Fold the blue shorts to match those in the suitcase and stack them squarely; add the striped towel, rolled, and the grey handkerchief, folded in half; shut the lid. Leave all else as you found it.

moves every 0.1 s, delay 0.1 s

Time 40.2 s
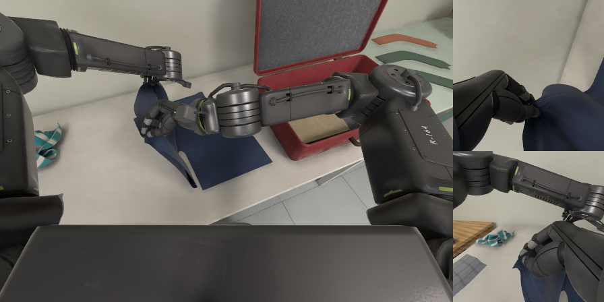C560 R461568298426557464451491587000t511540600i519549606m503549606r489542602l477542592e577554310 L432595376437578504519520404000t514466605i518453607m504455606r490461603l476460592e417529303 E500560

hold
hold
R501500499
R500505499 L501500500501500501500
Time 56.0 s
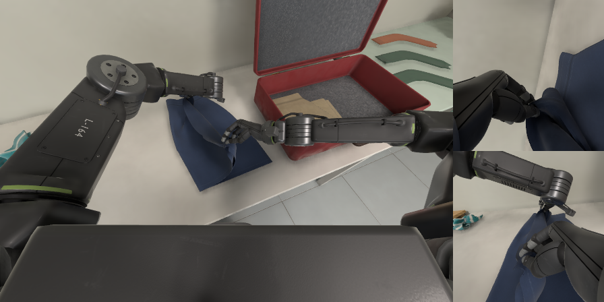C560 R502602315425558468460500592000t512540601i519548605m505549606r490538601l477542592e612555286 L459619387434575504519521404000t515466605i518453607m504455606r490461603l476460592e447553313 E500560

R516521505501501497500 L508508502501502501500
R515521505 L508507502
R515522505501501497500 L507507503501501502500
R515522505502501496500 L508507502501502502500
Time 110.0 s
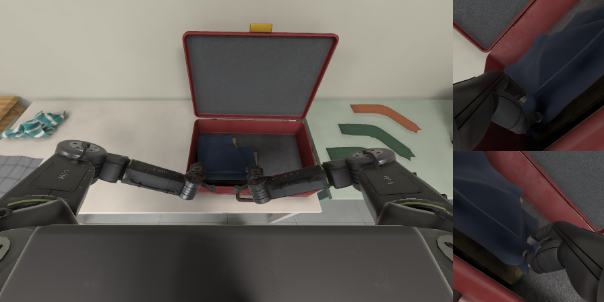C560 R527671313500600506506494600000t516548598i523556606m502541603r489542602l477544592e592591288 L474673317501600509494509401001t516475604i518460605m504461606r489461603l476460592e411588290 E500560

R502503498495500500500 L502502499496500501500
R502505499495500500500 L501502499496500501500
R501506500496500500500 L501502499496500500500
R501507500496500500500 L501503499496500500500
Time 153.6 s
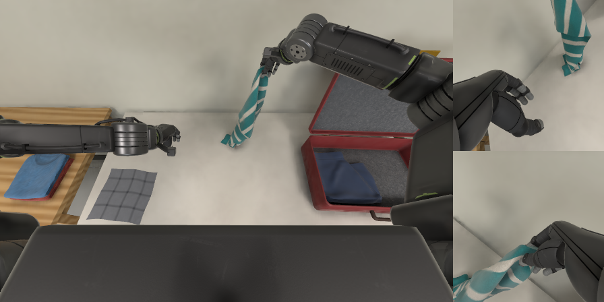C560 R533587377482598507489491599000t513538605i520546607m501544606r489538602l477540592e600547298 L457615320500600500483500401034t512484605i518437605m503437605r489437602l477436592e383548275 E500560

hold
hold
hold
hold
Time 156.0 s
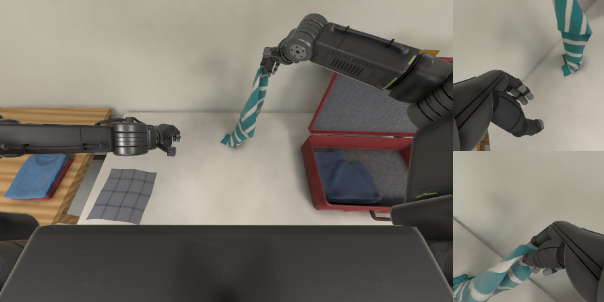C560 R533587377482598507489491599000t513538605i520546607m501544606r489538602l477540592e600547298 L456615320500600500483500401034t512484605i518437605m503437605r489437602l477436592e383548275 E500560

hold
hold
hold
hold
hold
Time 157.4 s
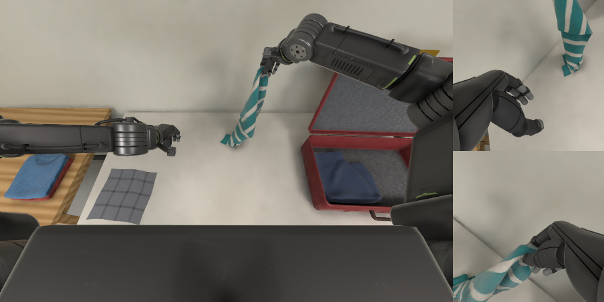C560 R533587377482598507489491599000t513538605i520546607m501544606r489538602l477540592e600547298 L456615320500600500483500401034t512484605i518437605m503437605r489437602l477436592e383548275 E500560

hold
hold
hold
R500498495500497500500
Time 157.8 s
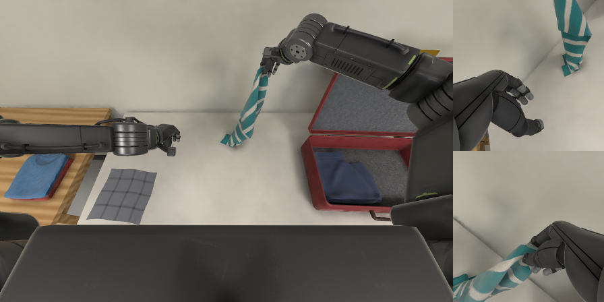C560 R533587377482598507489491599000t513538605i520546607m501544606r489538602l477540592e600547298 L456615320500600500483500401034t512484605i518437605m503437605r489437602l477436592e383548275 E500560

R499497492501493500500
R498495488501487499500
R498494484501483499500
R497493482501481499500
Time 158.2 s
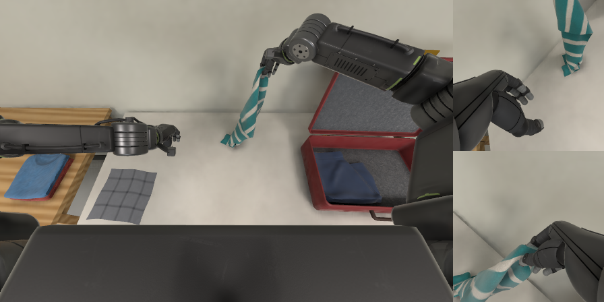C560 R533587375482598506480491598000t513538605i520546607m501544606r489538602l477540592e601547297 L456615320500600500483500401034t512484605i518437605m503437605r489437602l477436592e383548275 E500560

R497493482501480499500
R497493482501480498500
R497493482501479498500
R497493482501479499500
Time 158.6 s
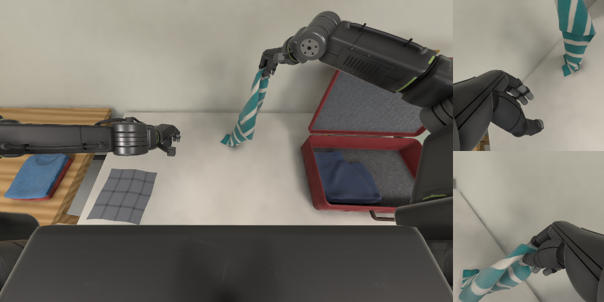C560 R532585369483598503459490591000t513538605i520546607m501544606r489538602l477540592e604547295 L456615320500600500483500401034t512484605i518437605m503437605r489437602l477436592e383548275 E500560

R497493482501479499500
R497494481501479499500
R498494481501480499500
R498494482501480499500m503491495e503500499
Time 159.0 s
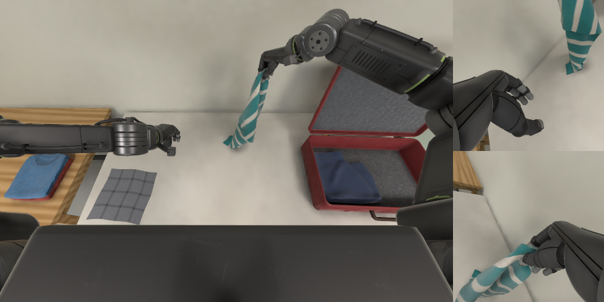C560 R531583364484599500439490579000t513538605i520546607m501544606r489538602l477540592e606548293 L456615320500600500483500401034t512484605i518437605m503437605r489437602l477436592e383548275 E500560

R497494482501480498500e501500500
R497494483501479498500e500501501
R497495483501479498500e500502501
R497495483500479499500e498502502
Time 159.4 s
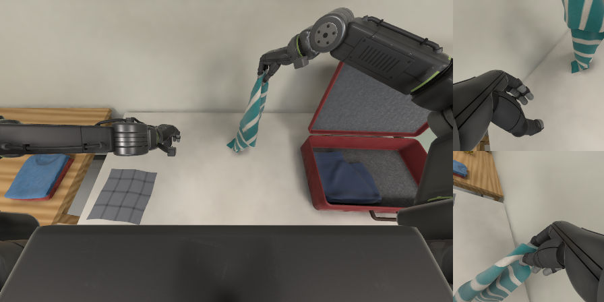C560 R530581358486599498423490563000t513538605i520546607m502544606r489538602l477540592e607548293 L456615320500600500483500401034t512484605i518437605m503437605r489437602l477436592e383548275 E500560

R497495483501479499500
R498495483501479500500
R498496483501479500500
R498496483501480501500
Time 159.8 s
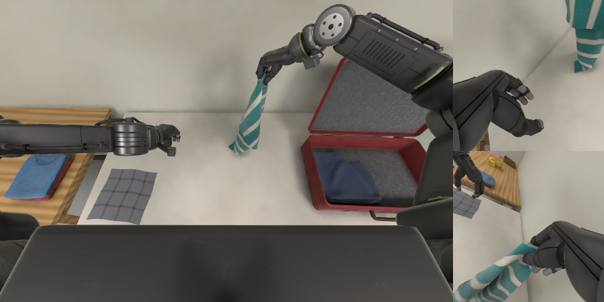C560 R529580353488599497410490543000t514539605i520546607m502544606r489538602l477540592e607549293 L456615320500600500483500401034t512484605i518437605m503437605r489437602l477436592e383549275 E500560

R498496484501480501500
R498496484501480502500
R498496484501479502500
R499496484501479502500
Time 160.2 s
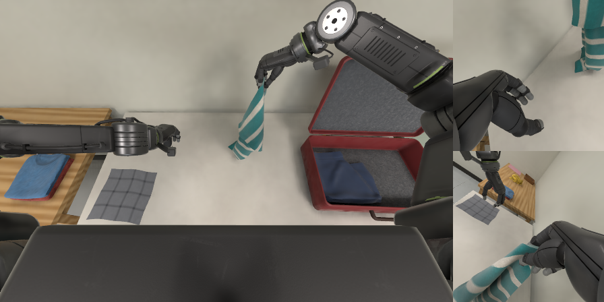C560 R528579348487599495403489522000t514539605i520546607m502544606r489538602l477540592e606550293 L456615320500600500483500401034t512484605i518437605m503437605r489437602l477436592e383549275 E500560

R499496484501479502500
R499497484501479502500e494502505
R498497484501480502500e495495505
R498497484501480502500e495491505
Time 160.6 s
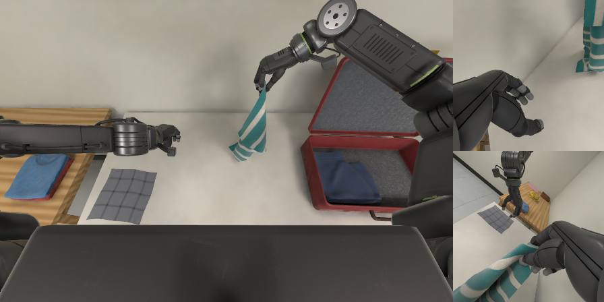C560 R528578344487599493401486499000t514539605i520546607m502544606r489538602l477540592e605552294 L456615320500600500483500401034t512484605i518437605m503437605r489437602l477436592e383549275 E500560

R498497484502480502500e494491506
R498496485502479502500e494490506
R499497485501479502500e493488506 Le501499502
R499497485501479502500e492487506
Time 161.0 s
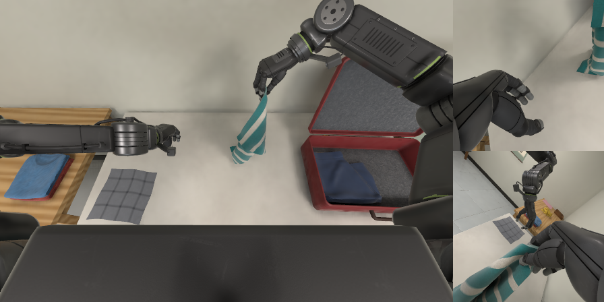C560 R527577339486599492404485477000t514539605i520546607m502544606r489538602l477540592e604549295 L456615320500600500483500401034t512484605i518437605m503437605r489437602l477436592e383549275 E500560

R499497485501480502500e493487505
R499497485501480502500e491482506
R499497486501480501500e489476507
R499497487501481501500e489470505
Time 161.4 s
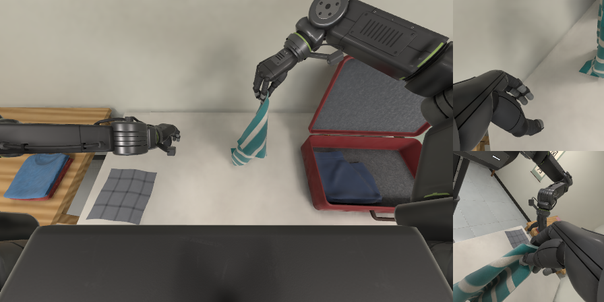C560 R527576334486599490412483455000t513539605i520546607m502543606r489538602l477540592e602544297 L456614320500600500483500401034t512484605i518437605m503437605r489437602l477436592e383548275 E500560

R499497488501483501500e488468504
R499498490501486501500e489470502
R500498492501490501500e490477502
Re494486501
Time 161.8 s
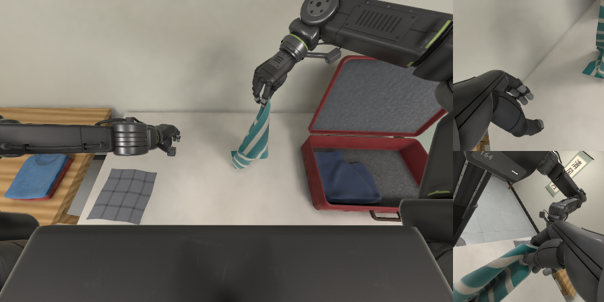C560 R527576331487599489422483440000t513539605i520546607m502543606r489538602l477540592e599535298 L456615320500600500483500401034t512484605i518437605m503437605r489437602l477436592e383548275 E500560

hold
R501500498500498500500
hold
hold
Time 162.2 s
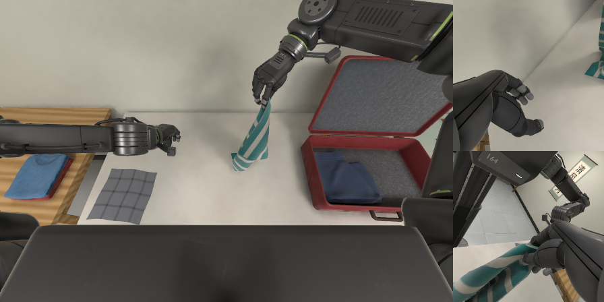C560 R527576330487598489424483437000t513539605i520546607m502543606r489538602l477540592e598531298 L456615320500600500483500401034t512484605i518437605m503437605r489437602l477436592e383548275 E500560

hold
hold
hold
hold
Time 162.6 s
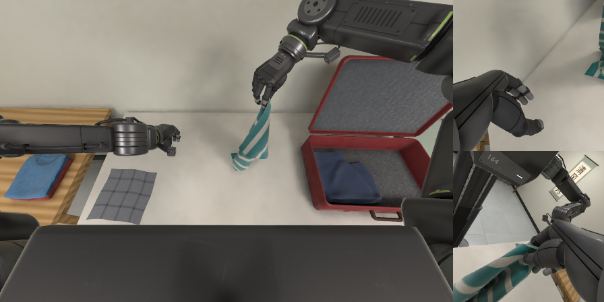C560 R527576330487598489425483437000t513539605i520546607m502543606r489538602l477540592e597531298 L456615320500600500483500401034t512484605i518437605m503437605r489437602l477436592e383548275 E500560

hold
hold
hold
hold
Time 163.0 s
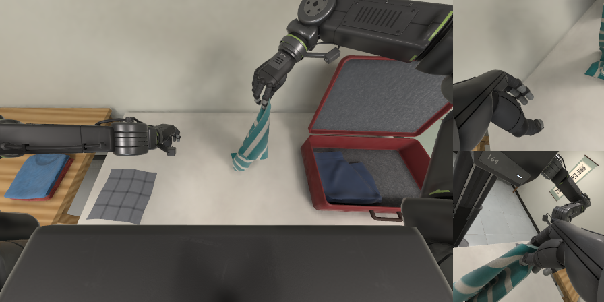C560 R527576330487598489425483437000t513539605i520546607m502543606r489538602l477540592e597532298 L456615320500600500483500401034t512484605i518437605m503437605r489437602l477436592e383548275 E500560

hold
hold
hold
hold
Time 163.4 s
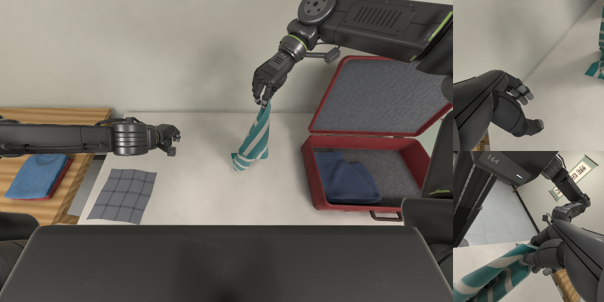C560 R527576330487598489425483437000t513539605i520546607m502543606r489538602l477540592e597532298 L456615320500600500483500401034t512484605i518437605m503437605r489437602l477436592e383548275 E500560

hold
hold
hold
hold
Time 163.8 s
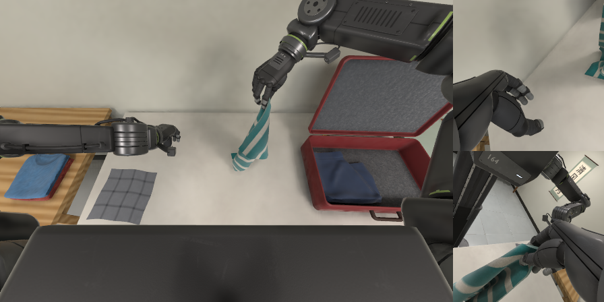C560 R527576330487598489425483437000t513539605i520546607m502543606r489538602l477540592e597532298 L456615320500600500483500401034t512484605i518437605m503437605r489437602l477436592e383548275 E500560

hold
hold
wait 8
L502500500500500497500t500502500i500498500m500498500r500498500l500498500
L503502500499500493500t500507500i500493500m500493500r500493500l500495500
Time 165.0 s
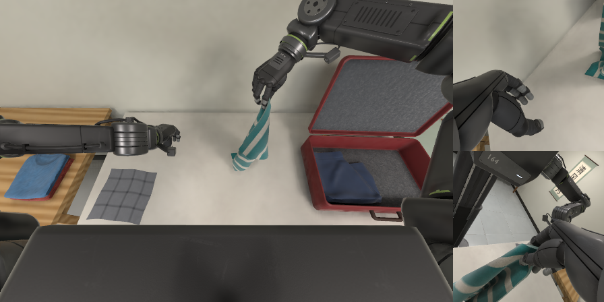C560 R527576330487598489425483437000t513539605i520546607m502543606r489538602l477540592e597532298 L456615320500600500483500401034t512484605i518437605m503437605r489437602l477436592e383548275 E500560

L505504501498499489500
L507505502498499485500l500496500
L509506503497499483500l500497500
L510507503497499482500
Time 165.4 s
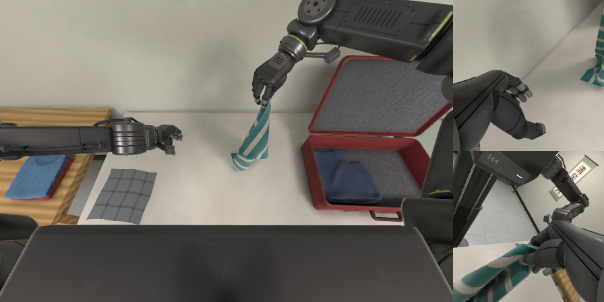C560 R527576330487598489425483437000t513539605i520546607m502543606r489538602l477540592e597532298 L458616321510600498484500401047t512490605i518431605m503431605r489431602l477430592e382550273 E500560

L511507503497499481500
L512508502497499481500
L511508502497499481500
L512509501498499481500
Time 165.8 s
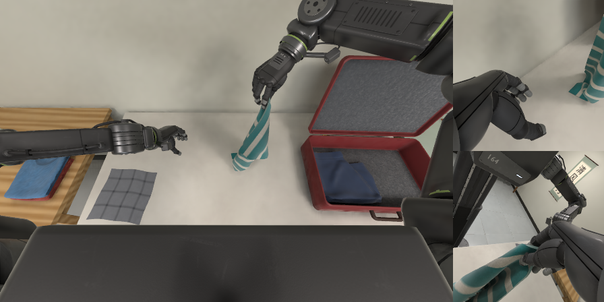C560 R527576330487598489425483437000t513539605i520546607m502543606r489538602l477540592e597532298 L462618322530595495485500401047t512491605i518431605m503431605r489430602l477428592e380552270 E500560

L512509501498499481500
L513510500497499481500
L513510499497500481500
L514510499497500481500
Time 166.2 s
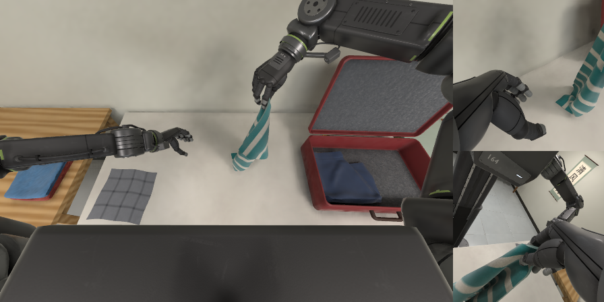C560 R527576330487598489425483437000t513539605i520546607m502543606r489538602l477540592e598532298 L467621323549587493486500401048t512491605i518431605m503431605r489430602l477428592e380556269 E500560

L514511499497500481500
L515511499498499481500
L516512499498499481500
L516513499498499482500
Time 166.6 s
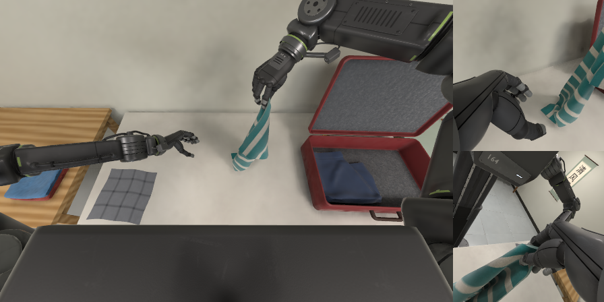C560 R527576330487598489425483437000t514539605i520546607m502543606r489538602l477540592e597532298 L472624323566575490485500401048t512491605i518431605m503431605r489430602l477428592e381562268 E500560

L517513498497500482500
L517514498497500481500
L518514498497500481500
L518515499498500481500
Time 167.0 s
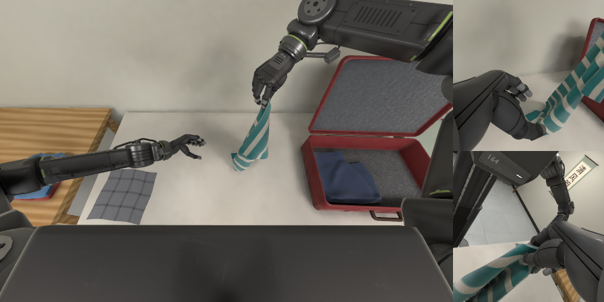C560 R527576330487598489425483437000t514539605i520546607m502543606r489538602l477540592e597532298 L478628323580559488486500401048t512491605i518430605m503431605r489430602l477428592e383572267 E500560

L517514499498499483500
L515513499498499485500
L512510499498499488500
L509507499499499491500
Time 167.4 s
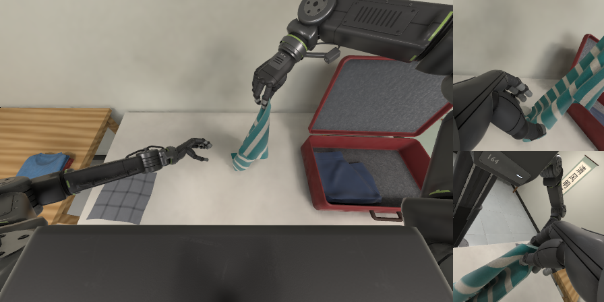C560 R527576330487598489425483437000t514539605i520546607m502543606r489538602l477540592e597532298 L484632323590542487485500401048t512491605i518430605m503431605r489430602l477428592e387585264 E500560

L506504499499499494500
hold
hold
hold
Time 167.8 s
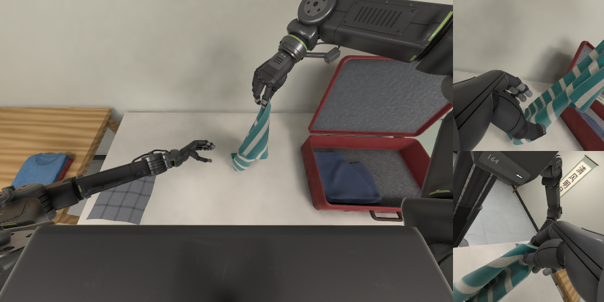C560 R527576330487598489425483437000t514539605i520546607m502543606r489538602l477540592e597532298 L486634323593535487486500401048t512491605i518430605m503431605r489430602l477428592e390590262 E500560

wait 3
L501500498
hold
hold
L501499499
hold
hold
L503498498500500499500
L505497498500499497500
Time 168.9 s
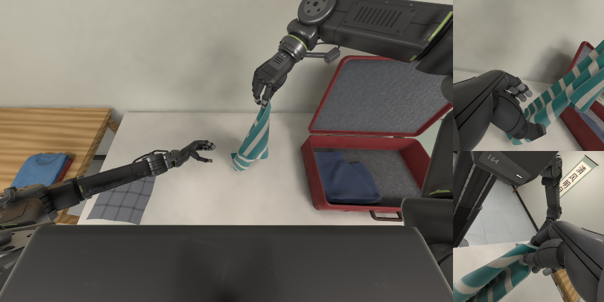C560 R527576330487598489425483437000t514539605i520546607m502543606r489538602l477540592e597532298 L486634323593534487486500401048t512491605i518430605m503431605r489430602l477428592e390590262 E500560

L509495497500498495500
L511493497500498493500
L513492497500498492500
L514493497500497492500
